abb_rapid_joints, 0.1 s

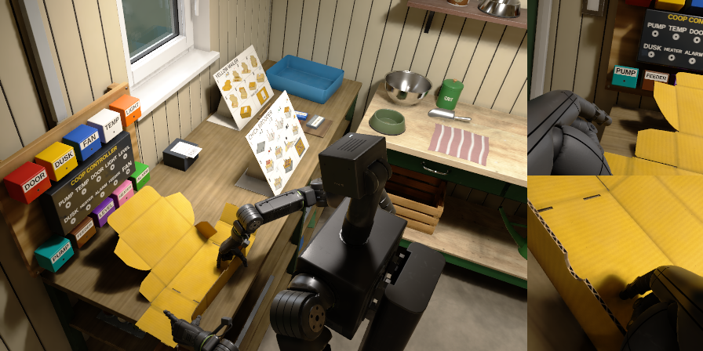R joints 48 36 -72 107 51 -69 45, 432 -49 26, -35 5 -94, 85 43 -29, 58, tips 13 -7 103, 13 91 103, 5 37 62, -9 34 55, -18 33 50. L joints -33 11 5 128 20 -17 46, 414 218 81, 67 -55 -50, -74 -58 -34, 61, tips 13 11 103, 13 -89 104, 5 -37 63, -9 -34 56, -18 -33 50. Torso joints 795. Base. Camera -116 712 1210, 39 -66 -64, -83 -55 6
T_ROB_R: MoveAbsJ [48.4,36.0,-72.3,107.5,50.7,-69.3,45.2], vmax, fine, tool0;
T_ROB_R: g_MoveTo 58.1;
T_ROB_R: Set_thumb [13.1,-6.7,103.0];
T_ROB_R: Set_index [13.1,90.9,102.9];
T_ROB_R: Set_middle [4.9,37.0,62.4];
T_ROB_R: Set_ring [-8.7,33.9,55.3];
T_ROB_R: Set_little [-18.1,33.2,50.2];
T_ROB_L: MoveAbsJ [-32.9,11.3,5.4,128.1,20.4,-16.7,45.9], vmax, fine, tool0;
T_ROB_L: g_MoveTo 60.9;
T_ROB_L: Set_thumb [12.8,10.7,103.2];
T_ROB_L: Set_index [13.1,-89.0,103.9];
T_ROB_L: Set_middle [5.1,-36.6,62.6];
T_ROB_L: Set_ring [-8.5,-33.8,55.9];
T_ROB_L: Set_little [-17.7,-32.6,50.3];
Set_torso [795.3];
Set_base [0.0,0.0,0.0];

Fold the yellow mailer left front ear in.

T_ROB_R: MoveAbsJ [48.3,35.7,-72.6,106.5,51.4,-69.5,44.6], vmax, fine, tool0;
T_ROB_R: g_MoveTo 43.0;
T_ROB_R: Set_thumb [12.5,-6.6,103.0];
T_ROB_R: Set_index [12.1,82.4,104.9];
T_ROB_R: Set_middle [4.9,37.0,62.6];
T_ROB_R: Set_ring [-8.8,33.9,55.3];
T_ROB_R: Set_little [-17.8,33.5,49.4];
T_ROB_L: MoveAbsJ [-31.9,9.0,4.0,126.9,18.8,-16.6,45.0], vmax, fine, tool0;
T_ROB_L: g_MoveTo 60.7;
T_ROB_L: Set_thumb [12.8,10.1,103.3];
T_ROB_L: Set_index [13.1,-89.0,104.1];
T_ROB_L: Set_middle [5.1,-37.3,62.6];
T_ROB_L: Set_ring [-8.6,-33.1,55.8];
T_ROB_L: Set_little [-17.4,-32.6,50.3];
